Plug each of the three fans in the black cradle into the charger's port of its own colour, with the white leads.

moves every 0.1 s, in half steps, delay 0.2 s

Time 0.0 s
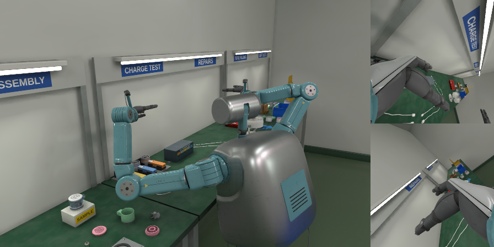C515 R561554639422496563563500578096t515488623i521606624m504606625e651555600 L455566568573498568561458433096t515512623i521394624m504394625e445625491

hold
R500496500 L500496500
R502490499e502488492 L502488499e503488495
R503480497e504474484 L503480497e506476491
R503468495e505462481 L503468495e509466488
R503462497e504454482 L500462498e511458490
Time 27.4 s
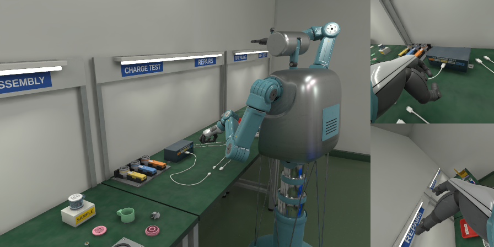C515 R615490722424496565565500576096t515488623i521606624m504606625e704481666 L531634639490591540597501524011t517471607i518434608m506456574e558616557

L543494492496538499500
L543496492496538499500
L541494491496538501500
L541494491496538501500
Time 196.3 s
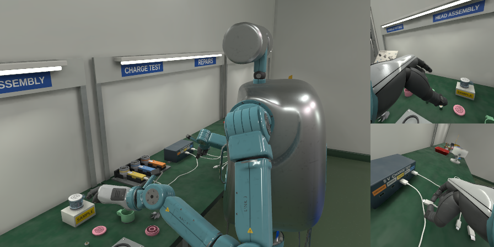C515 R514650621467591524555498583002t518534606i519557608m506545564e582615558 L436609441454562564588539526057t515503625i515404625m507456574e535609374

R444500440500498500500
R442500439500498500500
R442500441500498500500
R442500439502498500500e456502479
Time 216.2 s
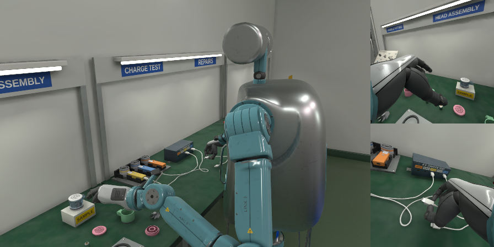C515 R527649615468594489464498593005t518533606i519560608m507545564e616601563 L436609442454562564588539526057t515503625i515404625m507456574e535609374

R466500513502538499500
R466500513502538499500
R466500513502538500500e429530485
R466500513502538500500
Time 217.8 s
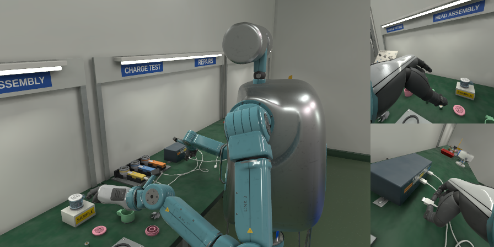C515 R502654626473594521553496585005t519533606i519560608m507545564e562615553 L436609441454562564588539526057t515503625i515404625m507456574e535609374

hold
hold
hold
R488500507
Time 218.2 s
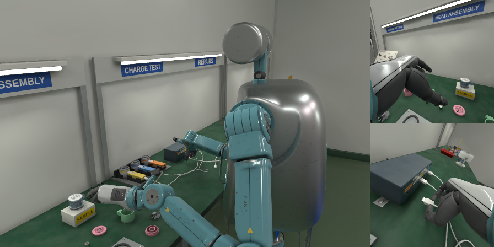C515 R502654626473594521553496585005t519533606i519560608m507545564e562615553 L436609441454562564588539526057t515503625i515404625m507456574e535609374

R476500513498502500500
R467500519
R464500520
R471498518
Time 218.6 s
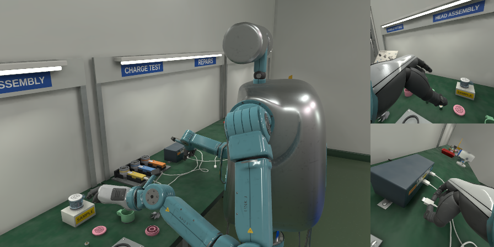C515 R498655628474594521554497584005t519533606i519560608m507545564e557613555 L436609441454562564588539526057t515503625i515404625m507456574e535609374

R481498512
R488500507
R493500504
hold
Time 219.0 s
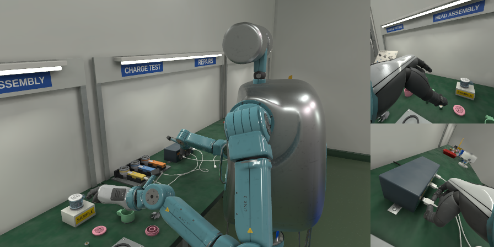C515 R493654631474594521554497584005t519533606i519560608m507545564e552610557 L436609441454562564588539526057t515503625i515404625m507456574e535609374

hold
R498500501t501507497i501491495m500500501
Rt501513493i502485491
R496498501500502502500t502521488i504480486
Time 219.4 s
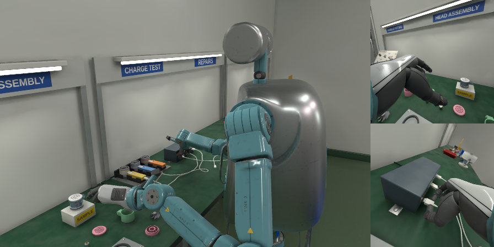C515 R493655631474594521554497584005t519533606i519560608m507545564e552610557 L436609441454562564588539526057t515503625i515404625m507456574e535609374

R493498503500504502500t503523486i504478484m500500499
R489498504500504500500t503524485i503477482
R488498505500504500500
R488500505500504500500m500500499
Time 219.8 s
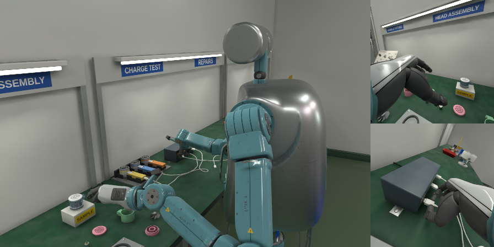C515 R492654631474594521556497583004t518533606i518560608m507545564e550609557 L436609441454562564588539526057t515503625i515404625m507456574e535609374

R488500505
hold
R491498504
hold
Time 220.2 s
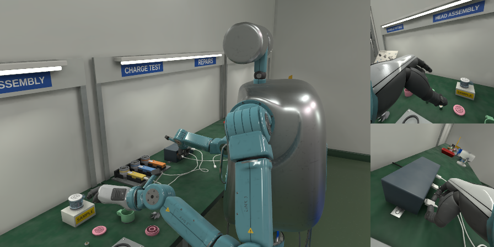C515 R492654632474594521557497582004t517533607i518560608m507545563e549608558 L436609441454562564588539526057t515503625i515404625m507456574e535609374

hold
R488498505500502502500
R486498505
R484498507498502501500
R482498508
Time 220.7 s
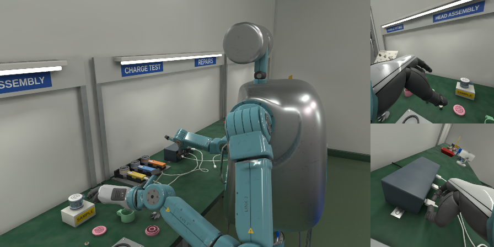C515 R491654632474594521558497581004t516533606i518560608m507545563e548608558 L436609441454562564588539526057t515503625i515404625m507456574e535609374

R482496508498500501500
R486496507500500502500
R486498507500500502500
R484498508500500502500
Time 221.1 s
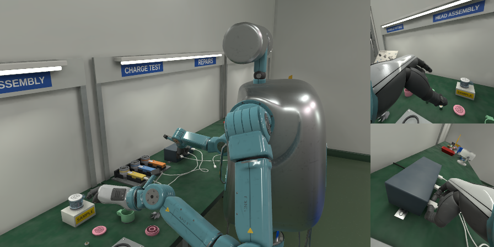C515 R490654633474594520559499581004t517533607i518560608m507545563e546607559 L436609441454562564588539526057t515503625i515404625m507456574e535609374

R482496508
R484496508
hold
R491498502
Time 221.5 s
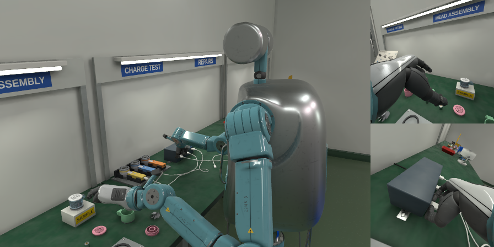C515 R488654634474594520559499581004t516533607i518560608m507545563e545605560 L436609442454562564588539526057t515503625i515404625m507456574e535609374

Rt505524483i506476482
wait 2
R496500501
R500500500t503519488i504481488
Rt501507497i501493497
Rt500499500i500501500
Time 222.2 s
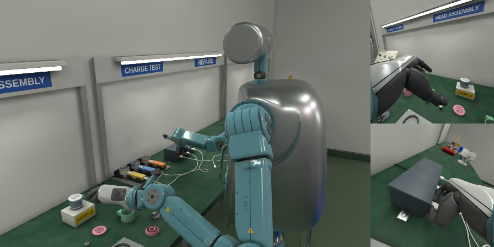C515 R488654634473594520559499581004t516533607i518560608m507545563e545606560 L436609441454562564588539526057t515503625i515404625m507456574e535609374

Rt500498500
Rt501497500i500502500
Rt500497500i499502499
Rt500494501i499506499m500500502
Rt501494500m500499506
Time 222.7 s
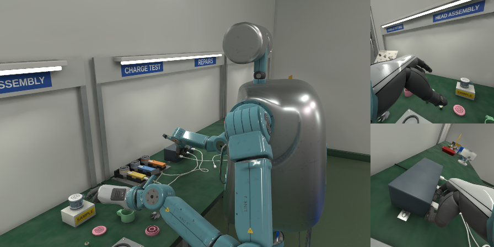C515 R488654634473594520559500581007t516531607i518561608m507545563e545606560 L436609441454562564588539526057t515503625i515404625m507456574e535609374

Rt502494500
Rm500500506
R500500500t502498500m499500506
R505500495t502499500
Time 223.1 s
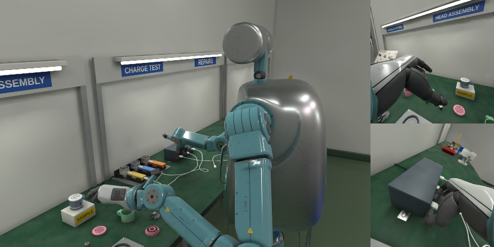C515 R488654634473594520559500581016t516525606i517567608m507544568e545606560 L436609441454562564588539526057t515503625i515404625m507456574e535609374

R512500493t502500500
Rt501501500m500500501
R505500497t500503500
hold
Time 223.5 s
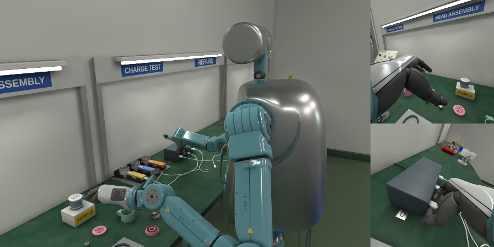C515 R490654633473594520559500581017t518524606i517567608m506544573e547607559 L436609441454562564588539526057t515503625i515404625m507456574e535609374

hold
hold
R502502499500496502500
R505504497500492502500e520510503
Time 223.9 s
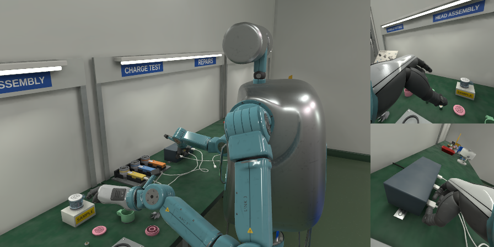C515 R490654633473594520559500581014t518526606i517567608m506544574e547607559 L436609441454562564588539526057t515503625i515404625m507456574e535609374

R507506497501490502500e524510502
R507506497501492502500
hold
R502502499500498500500
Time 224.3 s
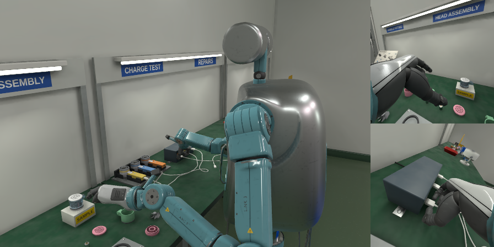C515 R491655632470594519554500584014t518526606i517567608m506544574e551609558 L436609442454562564588539526057t515503625i515404625m507456574e535609374

R500500500
Rt500504500i501495500
hold
Ri501495500
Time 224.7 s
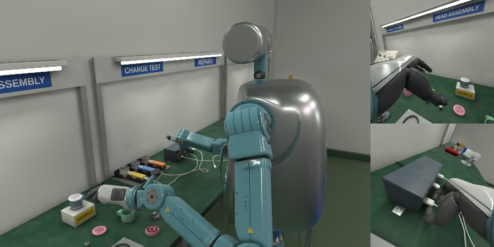C515 R491655632470594518553500585013t518527607i517566608m506544574e552609558 L436609442454562564588539526057t515503625i515404625m507456574e535609374

Rt500502500i500495500
Rt500502500i500495500
Rt500503500i500495500
Rt500502498i501496498
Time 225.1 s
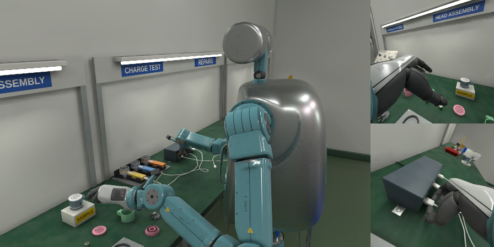C515 R491655632470594518553500585006t518531607i518560608m506544574e552609558 L436609441454562564588539526057t515503625i515404625m507456574e535609374

Rt501512493i502488492m500500498
Rt503521487i505480485m500500497
Rt503523486i505479485m500500497
Rt503523486i505478485m500500497
R497498503499500498500t503524485m500500497
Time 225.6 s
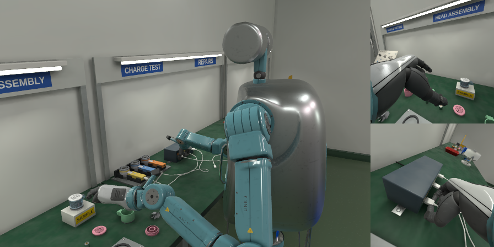C515 R491655632470594518553500585003t518533605i519558607m506544571e552609558 L436609442454562564588539526057t515503625i515404625m507456574e535609374

R495498503496502499500i505477485m500500497
R493496504496504501500m500500497
R490496506495504503500
R488498505495504503500i505477483m500500497
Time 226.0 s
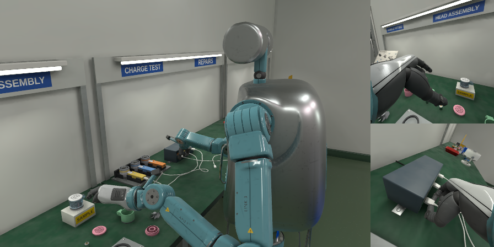C515 R491655632471594517554502584002t517534606i518558607m506544568e550609559 L436609441454562564588539526057t515503625i515404625m507456574e535609374

R488496507495502503500
R486496507495502503500
Rm500501498
hold
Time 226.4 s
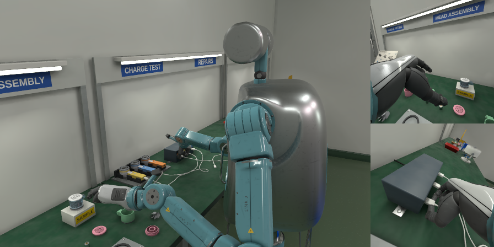C515 R491655632470594514556506583002t516534606i519558607m506544565e549607560 L436609441454562564588539526057t515503625i515404625m507456574e535609374

hold
R486496505497502505500
R486496505494504509500
R486496507494502507500
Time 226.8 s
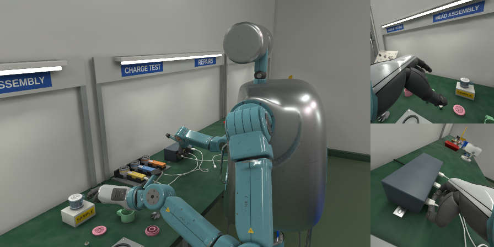C515 R491655632470594513557507582002t515534606i519558607m506545563e549607560 L436609441454562564588539526057t515503625i515404625m507456574e535609374

R484496507497502505500
hold
hold
R493498503
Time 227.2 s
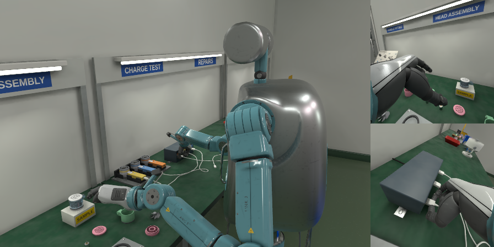C515 R490655632466593511559512580002t515534606i519558607m506545563e548607560 L436609441454562564588539526057t515503625i515404625m507456574e535609374

R500500502t505518490i504482489
R500500502t501507497i501493497
R498500501t499500500i500500501
Rt499499499i500501500
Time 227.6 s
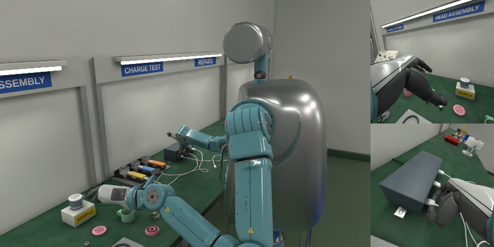C515 R491655632465593511559512580002t515534606i518558607m506545563e549608559 L436609441454562564588539526057t515503625i515404625m507456574e535609374

Rt500498499i500501499
Rt500497500i500501499
Rt501494500i500505499m500500502
Rt502493501i499507500m500499506
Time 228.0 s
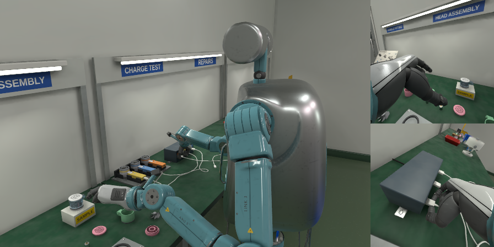C515 R490655632465593511559513580006t514532606i518561608m506545563e549607560 L436609441454562564588539526057t515503625i515404625m507456574e535609374

Rt502497500m500500506
Rt502500500i499502501m500500506
Rm500500505
Rm500499504
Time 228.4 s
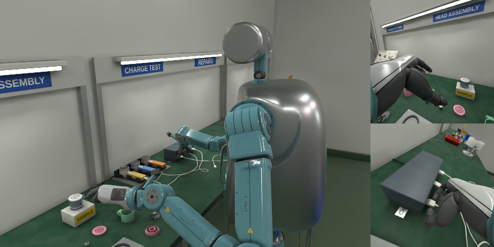C515 R490655632465593511559513580015t516526607i517567607m506544569e549607560 L436609441454562564588539526057t515503625i515404625m507456574e535609374

Rm500500503
Rm500500502
hold
hold
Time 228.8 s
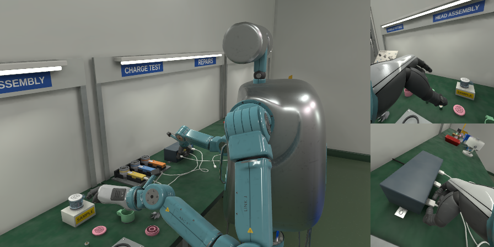C515 R490655632465593511559513580014t517527607i517567608m506544574e549607560 L436609441454562564588539526057t515503625i515404625m507456574e535609374

R502490499
R505480497
R513472505500498498500
R521470517505496497500
R527476533508494494500
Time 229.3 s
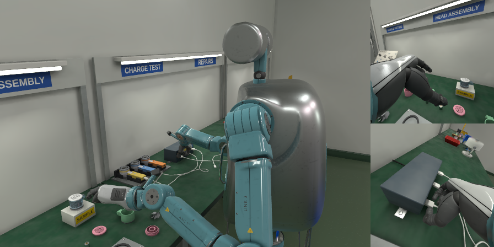C515 R491653632465593511558512580013t517527607i517567608m506544574e550608560 L436609441454562564588539526057t515503625i515404625m507456574e535609374

R531486544510492492500
R531494551510492492500
R528502548510494494500
R520510538507496497500
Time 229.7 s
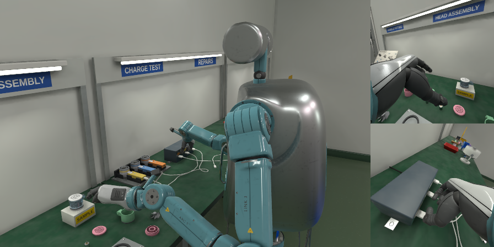C515 R497648640469594515555505583013t517527607i517567608m506544574e554607564 L436609441454562564588539526057t515503625i515404625m507456574e535609374

R512518526504498499500
R505518512
R499514504
R498508501
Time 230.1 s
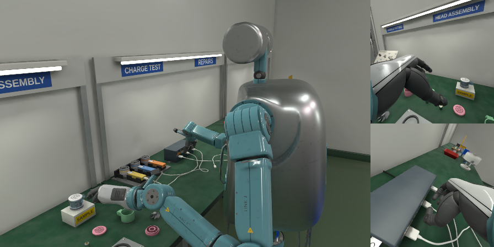C515 R501651647471594518553500585013t517527607i517567608m506544574e555606566 L436609441454562564588539526057t515503625i515404625m507456574e535609374

hold
hold
hold
R500506500
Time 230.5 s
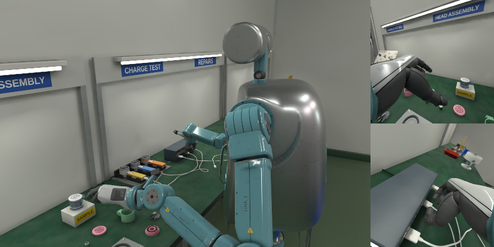C515 R501652647471594518553500585013t517527607i517567608m506544574e555606566 L436609441454562564588539526057t515503625i515404625m507456574e535609374

R500512500
R500514500
R500512500
R500508500
hold
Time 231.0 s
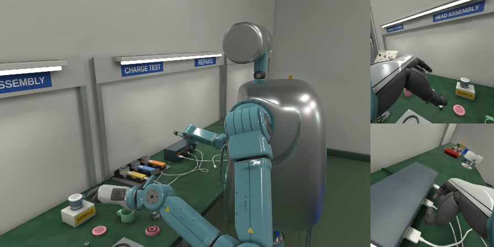C515 R501655647471594518553500585013t517527607i517567608m506544574e555606566 L436609441454562564588539526057t515503625i515404625m507456574e535609374

hold
Rt501503500i501497500
Rt501505500i501495500
Ri501495500
Ri500495500
